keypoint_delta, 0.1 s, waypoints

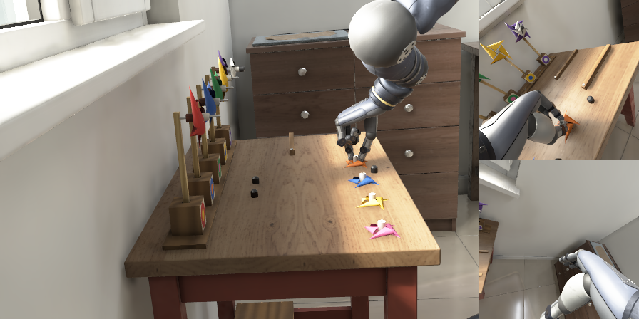R 377 -26 1610, 0 100 0, -76 0 65, 96, tips 15 -12 123, 21 106 124, 4 106 125, -13 107 122, -28 104 102. L 217 370 1202, -5 100 4, 84 6 -53, 0, tips 15 -36 125, 16 -57 127, 6 -44 68, -10 -40 61, -21 -39 55. Base. Camera 393, -2 29 96, 100 8 0

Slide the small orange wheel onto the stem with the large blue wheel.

R500500500t500500500 L510477496471499500472494500t500492498i501510496m500500498r500499498l500499498 B500500500
